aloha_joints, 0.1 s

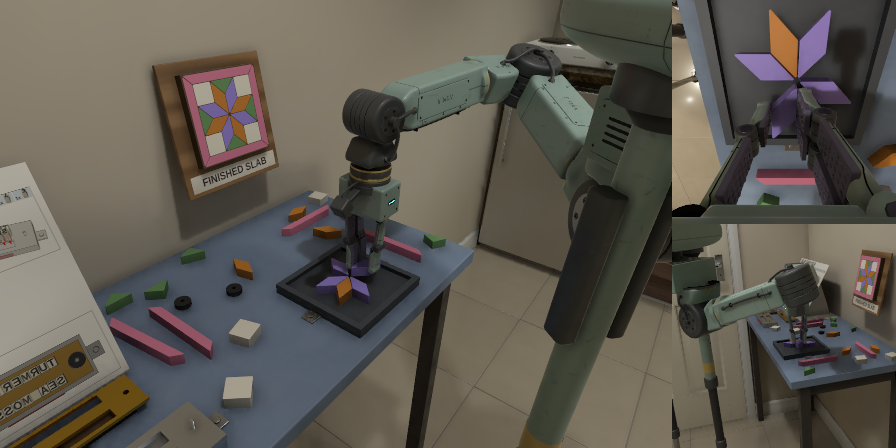R joints 11 107 -81 131 -71 85 -10, 418 297 56, 0 0 -100, 76 65 0, 24. Torso joints 548. Base. Camera -221 480 486, 86 -18 -48, -19 -98 2
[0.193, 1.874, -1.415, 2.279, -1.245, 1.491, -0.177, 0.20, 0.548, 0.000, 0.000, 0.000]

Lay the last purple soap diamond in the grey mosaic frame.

[0.192, 1.868, -1.428, 2.285, -1.259, 1.483, -0.174, 0.15, 0.548, 0.000, 0.000, 0.000]
